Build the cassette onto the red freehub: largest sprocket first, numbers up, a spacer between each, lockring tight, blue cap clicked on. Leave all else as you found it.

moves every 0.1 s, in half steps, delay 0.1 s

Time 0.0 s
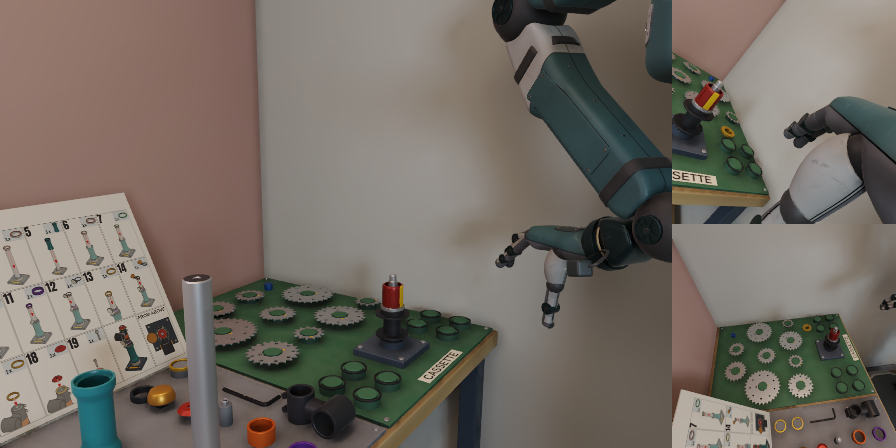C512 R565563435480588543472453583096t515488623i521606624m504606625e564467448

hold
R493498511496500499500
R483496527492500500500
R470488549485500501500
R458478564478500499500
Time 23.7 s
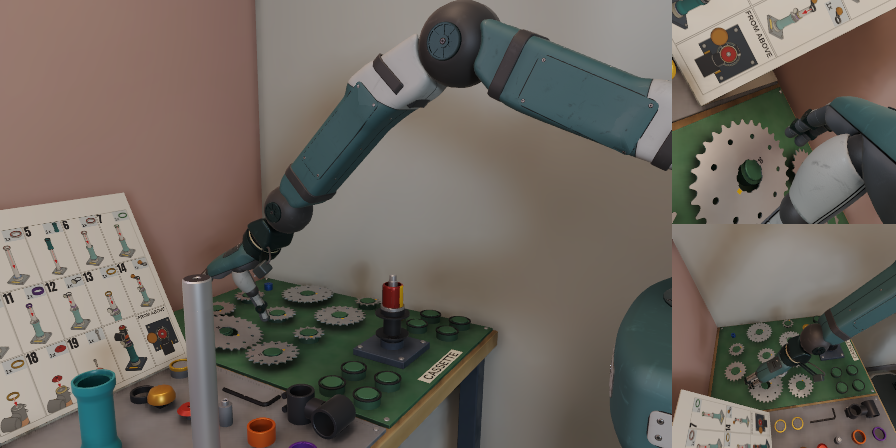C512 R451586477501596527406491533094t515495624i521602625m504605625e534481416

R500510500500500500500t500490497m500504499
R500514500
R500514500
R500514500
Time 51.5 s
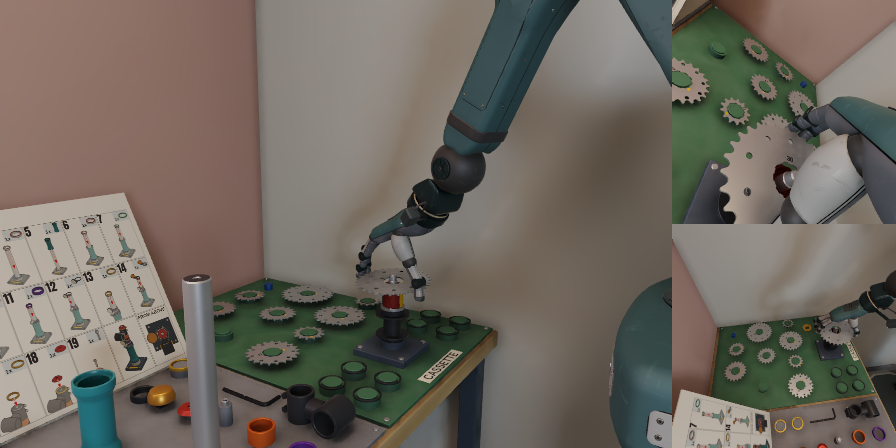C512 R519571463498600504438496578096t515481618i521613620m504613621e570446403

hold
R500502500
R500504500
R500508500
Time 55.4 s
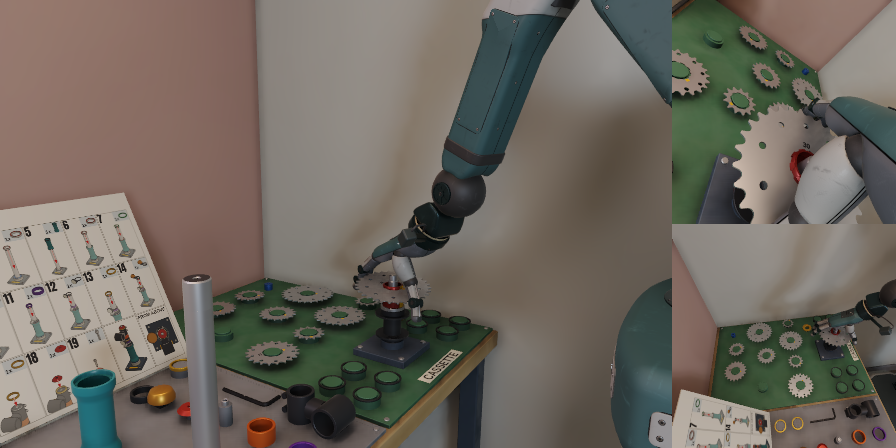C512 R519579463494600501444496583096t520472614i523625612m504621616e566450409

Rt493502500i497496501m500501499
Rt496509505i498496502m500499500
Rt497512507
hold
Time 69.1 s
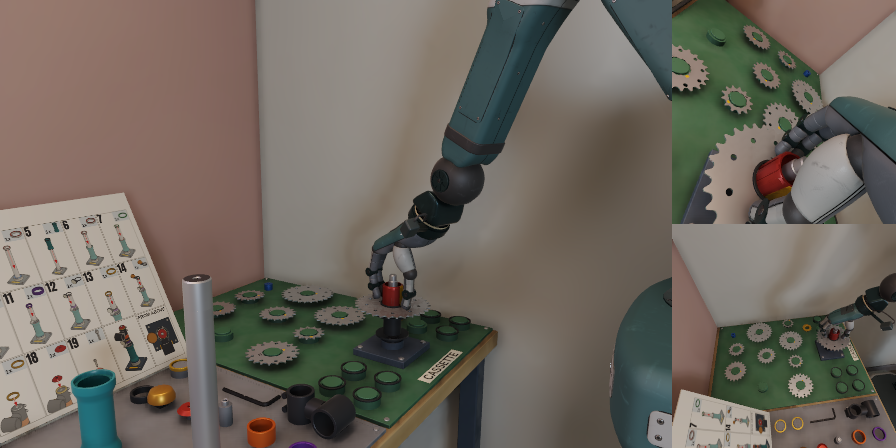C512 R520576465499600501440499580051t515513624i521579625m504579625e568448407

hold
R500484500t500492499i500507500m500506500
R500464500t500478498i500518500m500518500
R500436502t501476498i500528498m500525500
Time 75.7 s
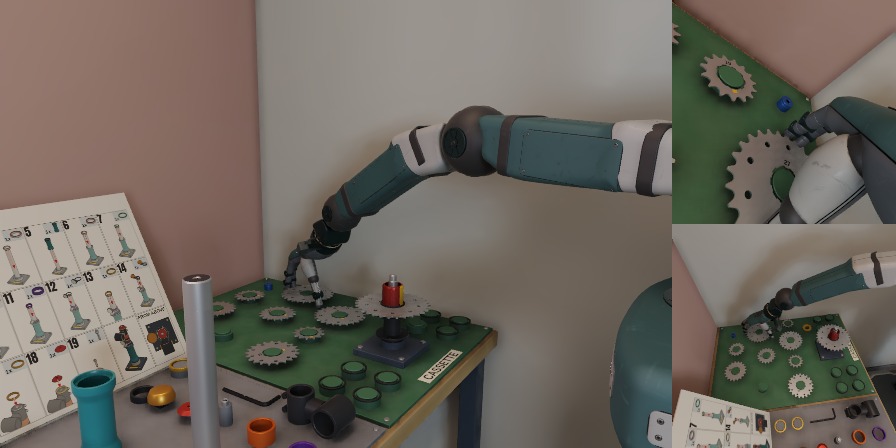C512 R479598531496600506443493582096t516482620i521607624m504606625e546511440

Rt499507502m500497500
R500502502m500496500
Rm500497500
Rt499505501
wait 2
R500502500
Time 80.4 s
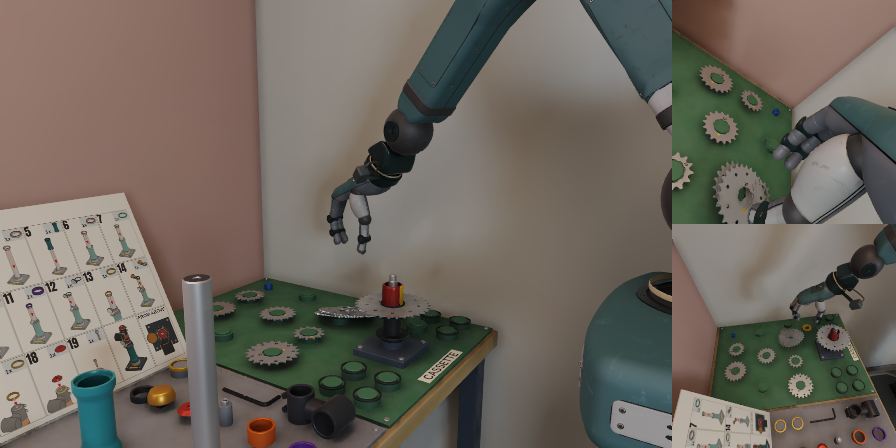C512 R497558490496600507440492579042t515514625i521571625m504571625e560447413

Rt500505500i500495500m500495500 B521500500
Rt500506500i500495500m500495500
Rt500506500i500495500m500495500
Rt500506500i500495500m500495500
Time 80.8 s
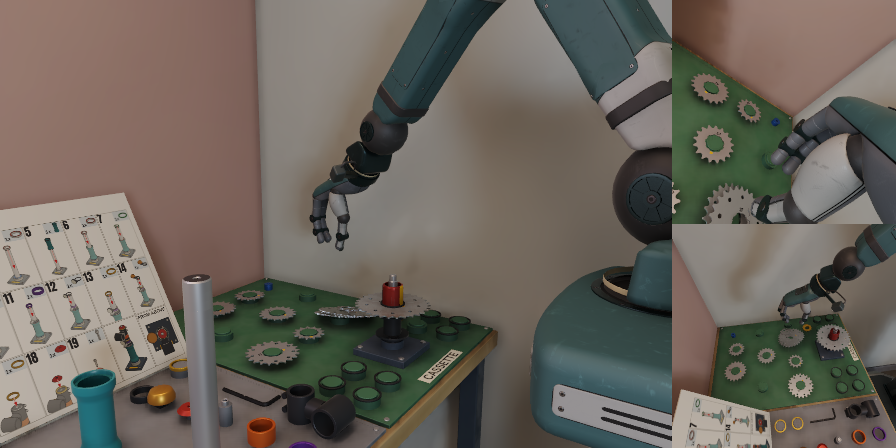C512 R495557492496600507440492579031t515520625i521565625m504566625e555447416

Rt500506500i500495500m500495500
Rt500506500i500495500m500495500
Rt500506500i500495500m500495500
Rt500506500i500495500m500495500
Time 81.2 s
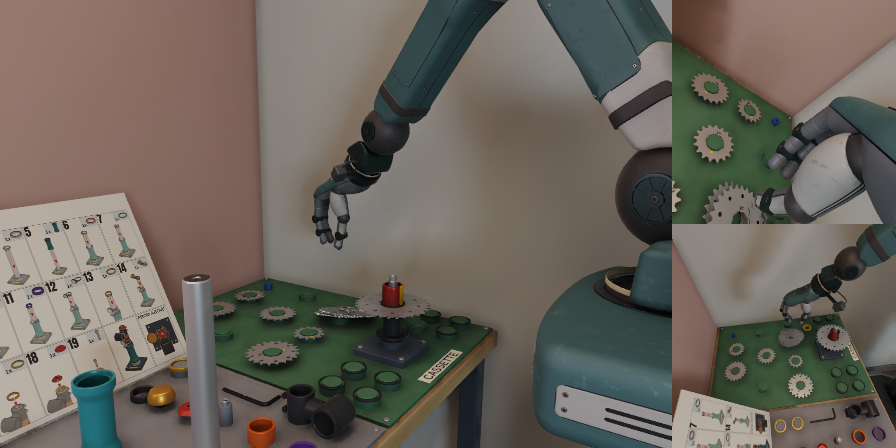C512 R494558492496600507440492579018t515527625i521559626m504559625e555447416

Rt500506500i500494500m500495500
Rt500506500i500494500m500495500
Rt500506500i500494500m500495500
Rt500506500m500495500
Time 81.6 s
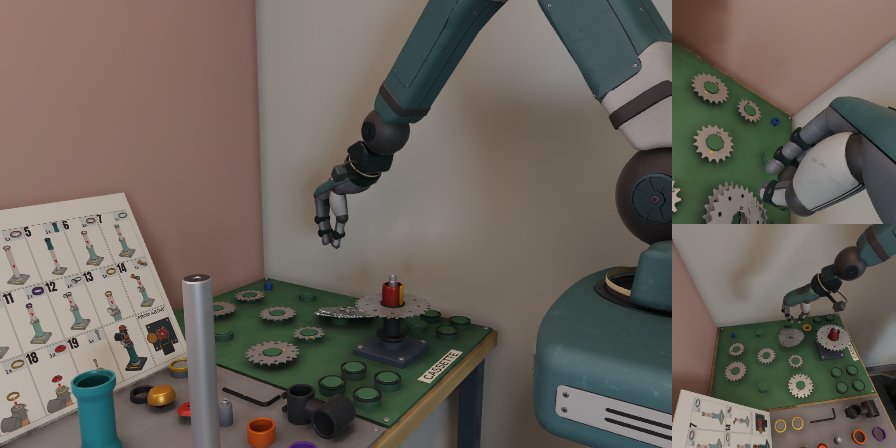C512 R494558492496600507440492579004t516534625i521553626m504553625e555447416

R494500517t500506500m500497500
R486500542500502500500t500506500
R478500569500504500500t500503499i500499499
R472500584500506500500t500510497i500494498m500497499
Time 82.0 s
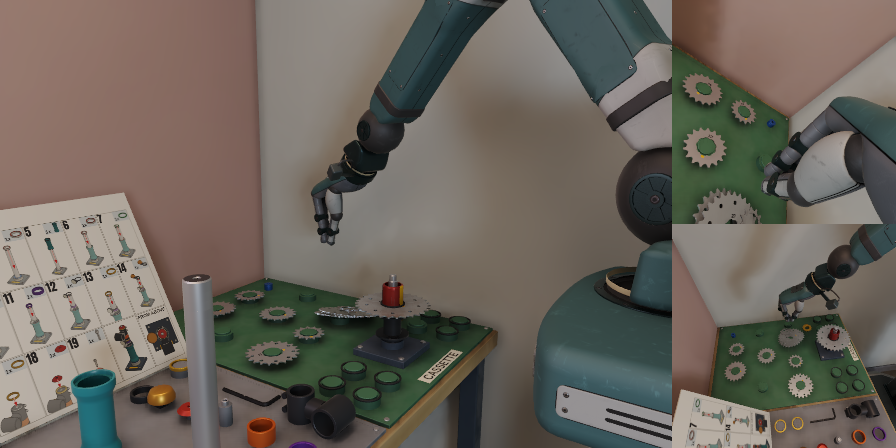C512 R492557500496600507441492580000t515539625i521551626m504550625e553451420

R470500592500506500500t502518493i499488495m500494497
R470500596502506500500t501513495i499491496m500496498
R471506596502504500500t501503499i500500499m500506501
R473514590502504500500t500472503i502531503m499537504
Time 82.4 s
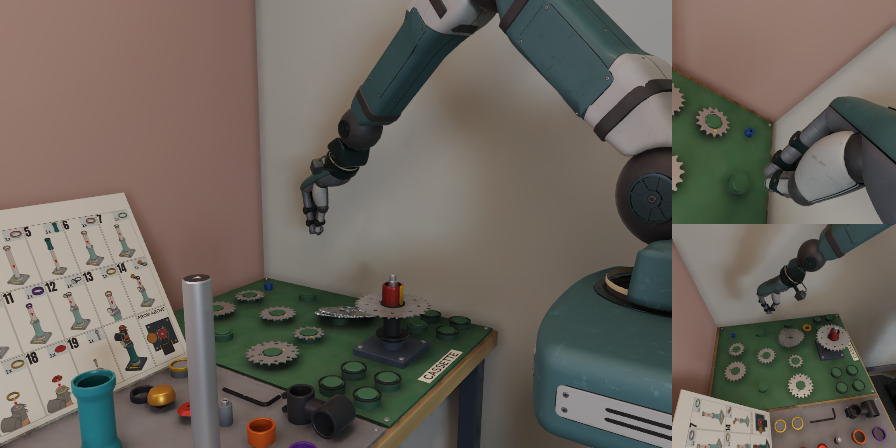C512 R485558520497600507444493582000t515542624i521551625m504549625e548461432

R479538565500504500500t503438495i502562494m498559497
R491572531t499440492i500565488m500562489
R498590508500502502500t497456488i499542486
R501590502t496480490
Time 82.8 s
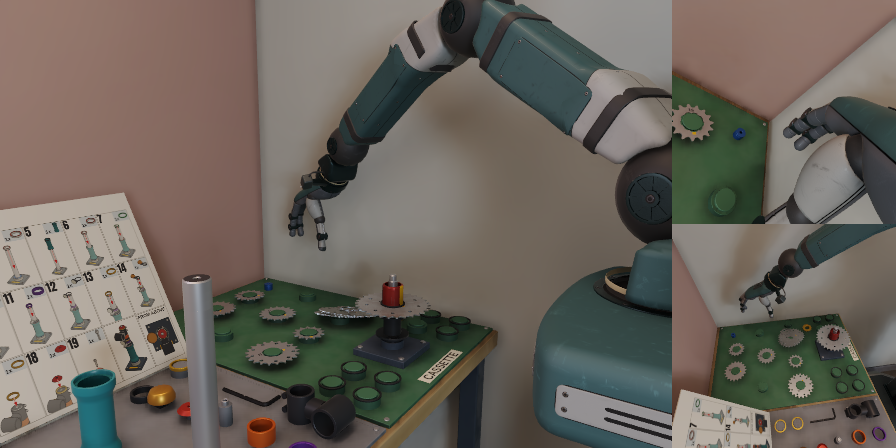C512 R482571528497600506446493584096t515482619i522617617m503615619e543473440

R502576500t501491495m501506497
R500556500500500500500
R500532498
hold
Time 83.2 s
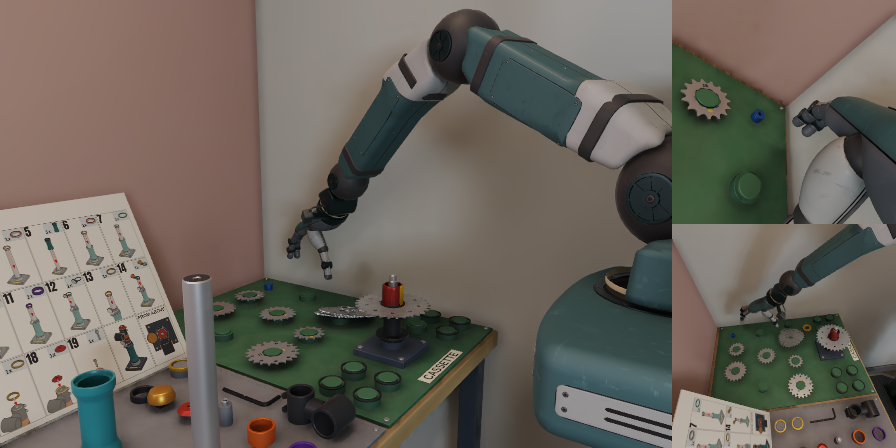C512 R482584529497600506446493584096t515473614i522621615m504621616e541480444

hold
hold
R500500500
R503498497
R518494477
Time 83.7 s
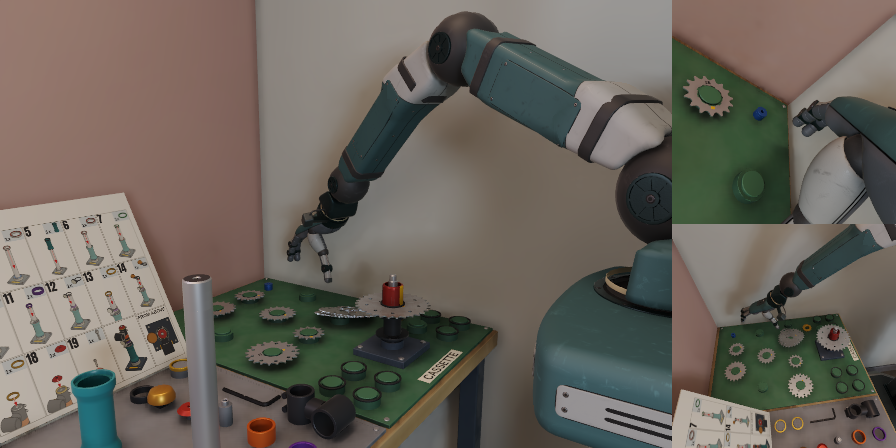C512 R483584528497600506446493584096t515473614i522621615m504621616e541480444

R534486459500502500500
R549480441
R555478431498502500500
R557476425498502500500
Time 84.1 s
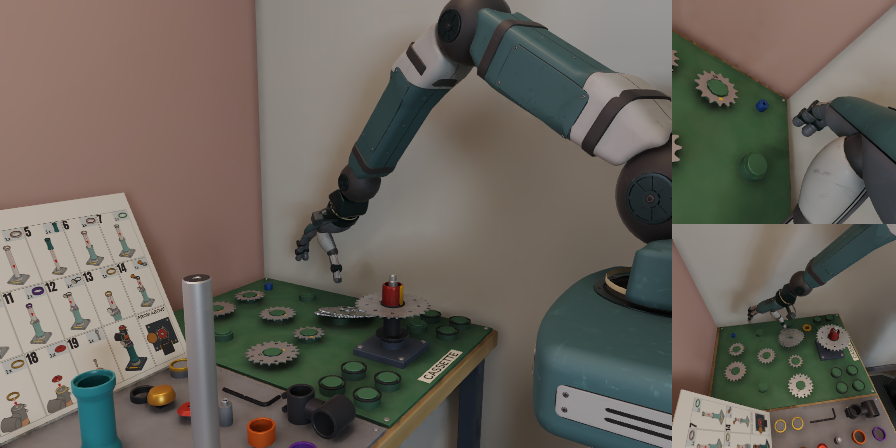C512 R490581519496600506447493584096t515473614i522621615m504621616e546468438

R556476427
R555478433498502500500
R549482440
R538486453
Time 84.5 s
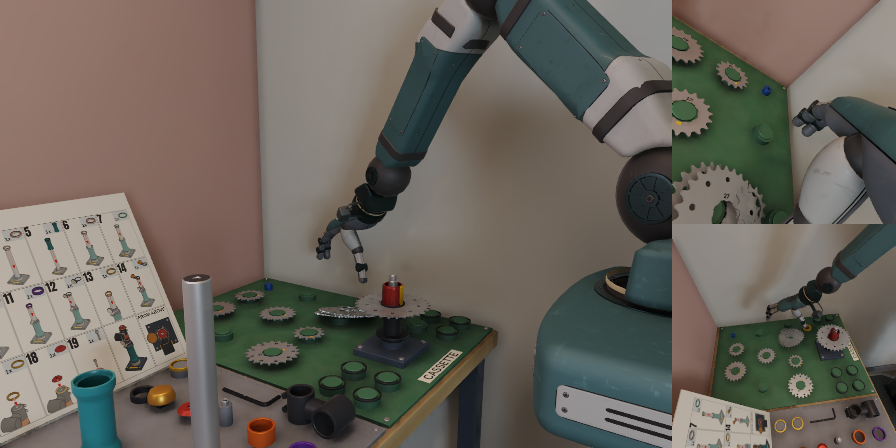C512 R502576504496600506448493585096t515473614i522621615m504621616e552457429

R526490469
R514496485
R505500495500500500500
R500500502500500500500
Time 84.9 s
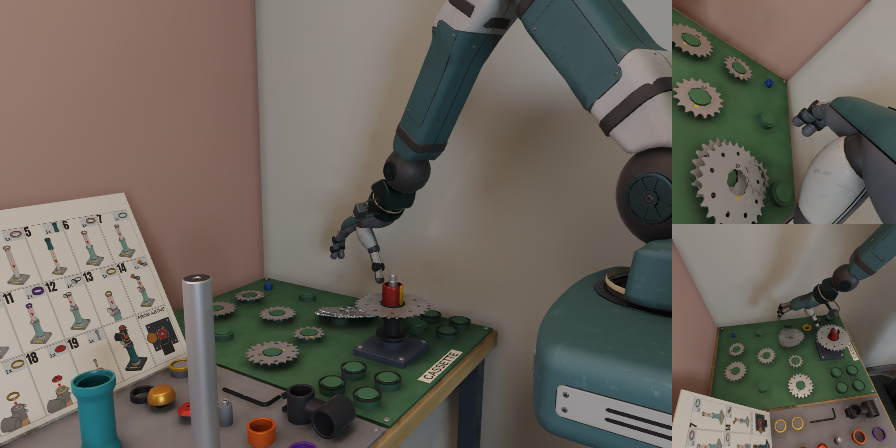C512 R507574498497600506449493585096t515473614i522621615m504621616e554454426

hold
hold
Ri500498502m500499501
R498504508501500502500t500508506i500487509m500488508
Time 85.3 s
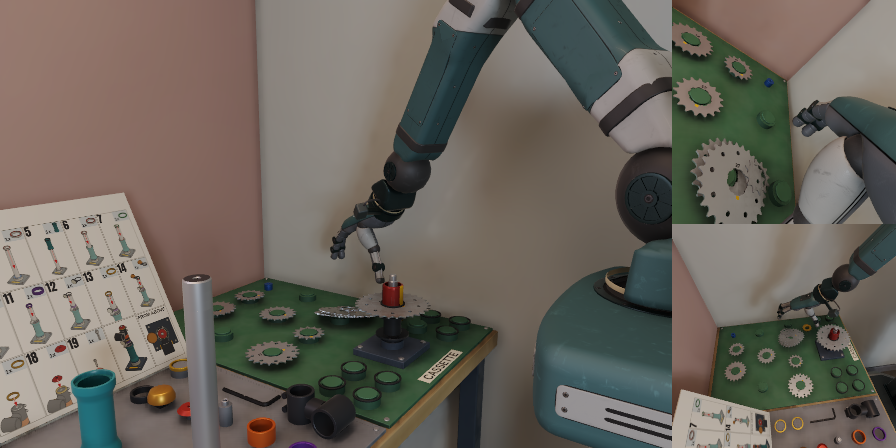C512 R507574498497600506449493585096t515473614i522621615m504621616e554454426

R496510516505502503500t500512508i500486509
R495514519507502504500i500483508m500488507
R494516517507500504500t500508504i500483504m500488503
R494514519507500504500t500516503i500487502m500488502
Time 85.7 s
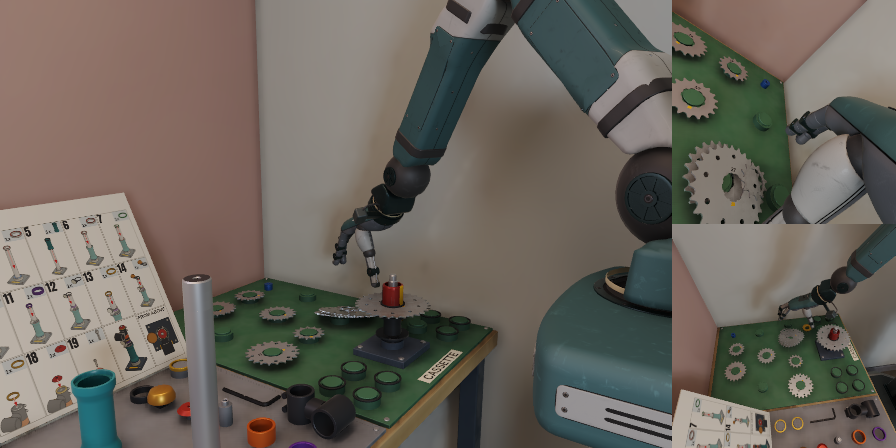C512 R506576501494599509449489586096t515484622i521605624m504608624e553456429

R494514519505502503500i500488500m500490501
R495514519505502503500i500489500m500487500
R496514518507500504500t500513500i500489500m500488500
R494514517507500504500t500513500i500488500m500488500
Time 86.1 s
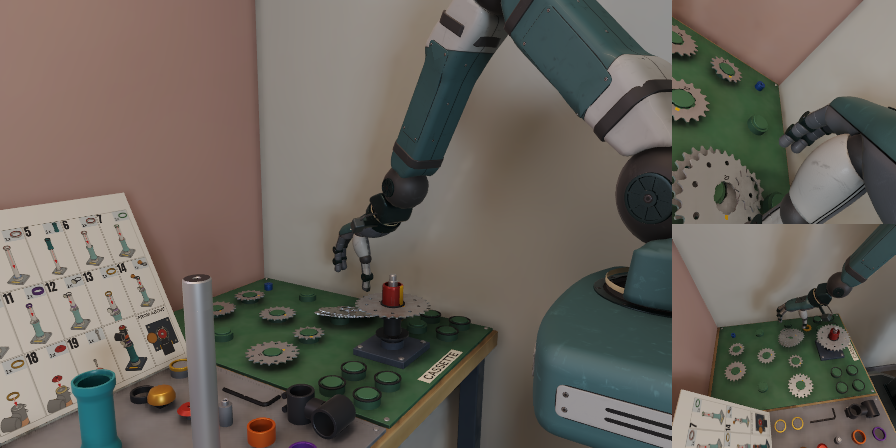C512 R505579505492599514450484585077t515499624i521588626m504593625e551460433

R494514519507502504500t500512500i500489500m500488500
R495514521507502504500t500511500i500488500m500488500
R495514519507502504500t500511500i500495500m500488500
R494514517507500504500t500510500i500494500m500490500
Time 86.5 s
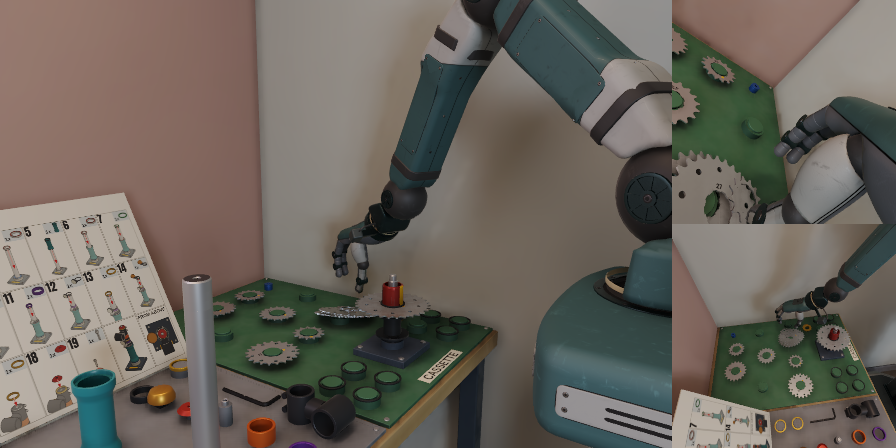C512 R503582510489598519451478585047t515514624i521574626m504578625e550464436

R494514519507500504500t500509500m500495500
R495514519507502504500t500503500m500497500
R495514519505502503500t500503500
R496512518505502503500t500502499i500497499m500497499
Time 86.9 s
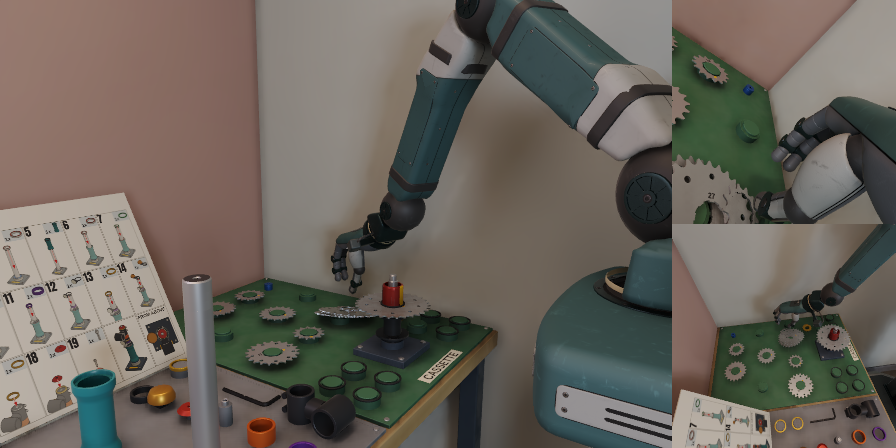C512 R502585514487596524453473584033t515523624i521570626m504570625e548468439

R496512516505500503500t500502500i500499500m500499500
R498506510505500503500
R499502504i500501500
hold
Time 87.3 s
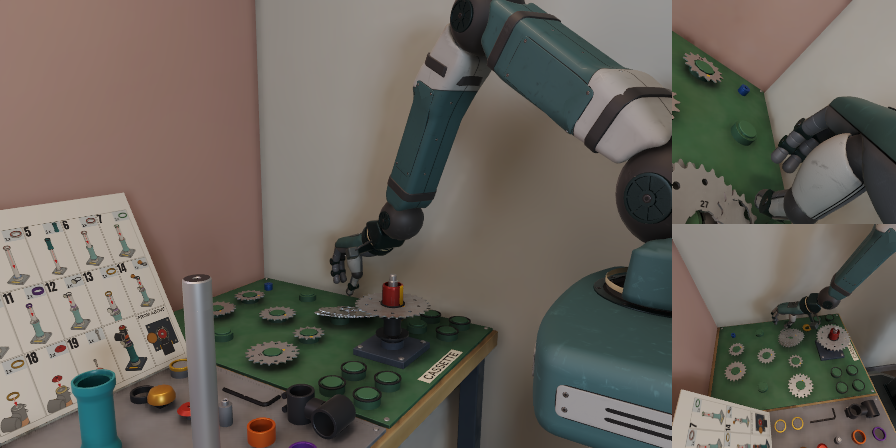C512 R501587517485595527454469583030t515525624i521569625m505569625e548471441

hold
hold
R500502500
R500508500
R500514500
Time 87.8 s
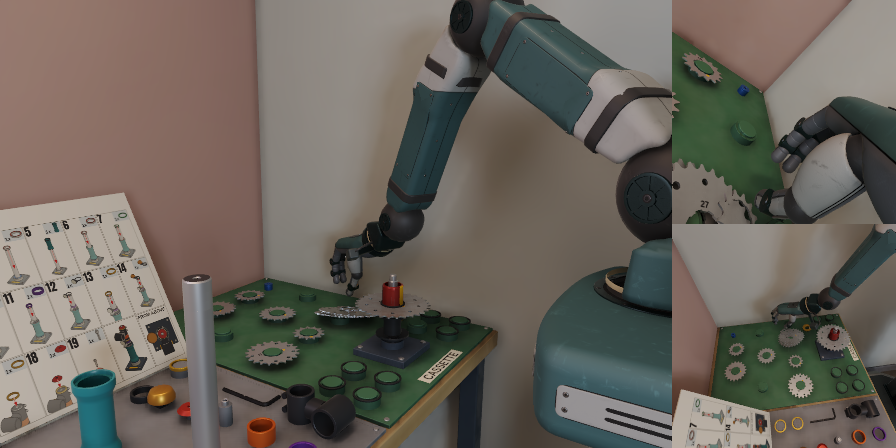C512 R501588517485595527454469583030t515525624i521569625m505569625e548471441

R500516500
R500518500
R500520500
R500518500
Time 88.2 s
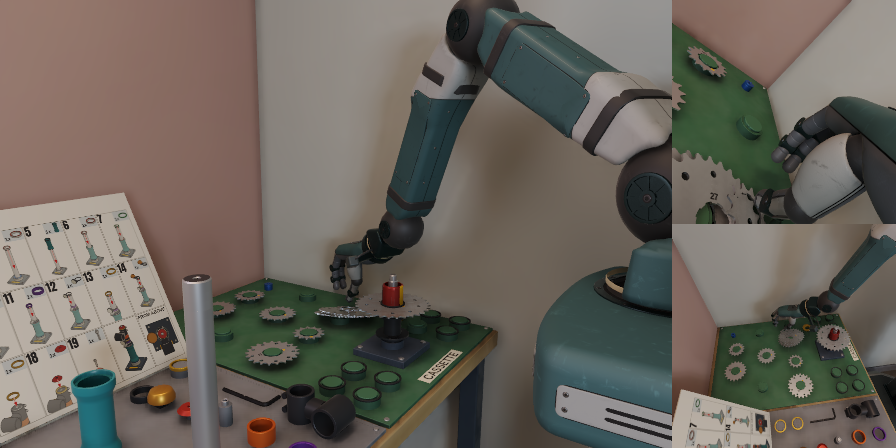C512 R501592517485595527454469583030t515525624i521569625m505569625e547474443

R500516502
R500514502
R497510505
R494506507t500499500
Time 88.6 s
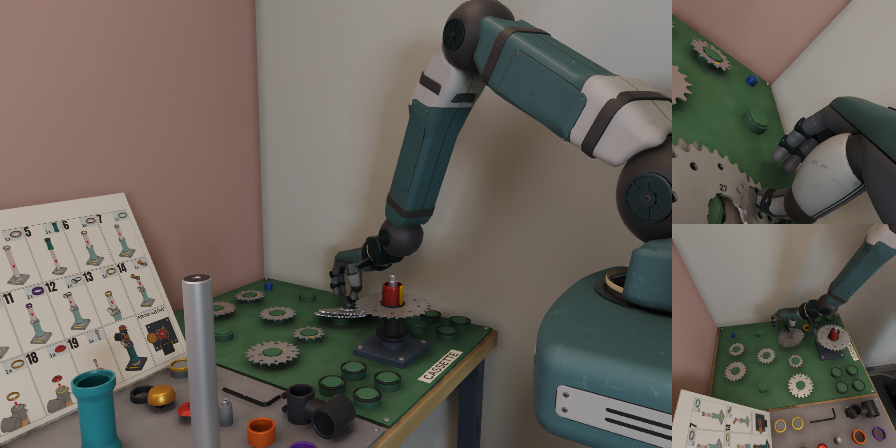C512 R501594517485595527454469583028t515526624i521569625m505569625e546476444

R492506508
R492506508t500498500
R492504508t500497501
R492506506
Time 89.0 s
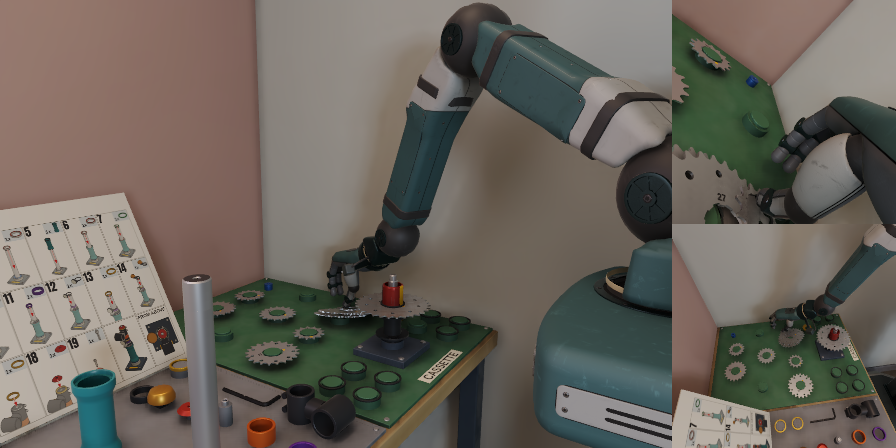C512 R499595519485595527453469583029t515526624i521569625m505569625e545477445

R492506506
R492506508t501497501
R492506508
R492506508t501496500
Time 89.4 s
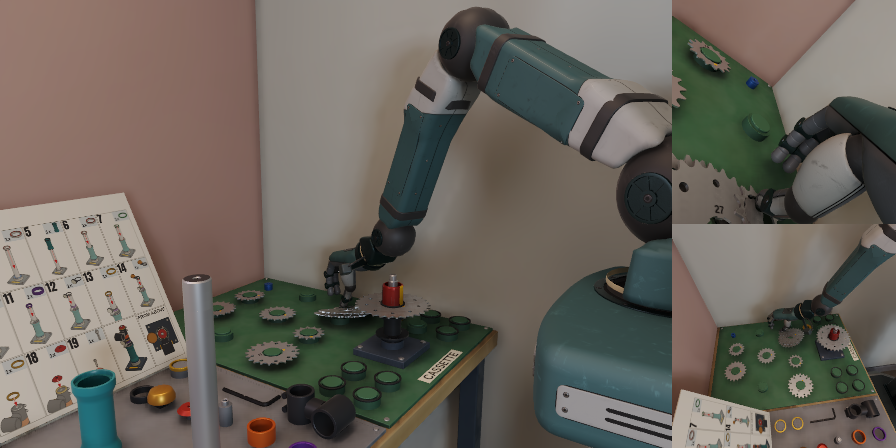C512 R497595521484595527453469583029t515525625i521569625m505569625e545479445

R492504508500500500500
R492506508
R493506511
R493506513t501499501
